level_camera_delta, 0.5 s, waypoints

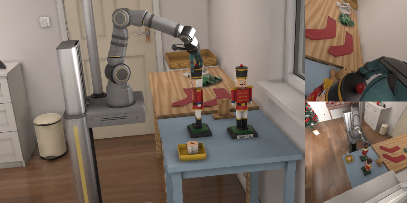R 177 481 1872, 0 100 -1, 49 1 87, 62, tips 13 2 104, 18 76 106, 3 76 105. Base. Camera 822, -2 32 95, 100 8 0

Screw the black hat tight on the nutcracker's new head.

R500500500501364501501t500500500i500500500m500500500 B500501500
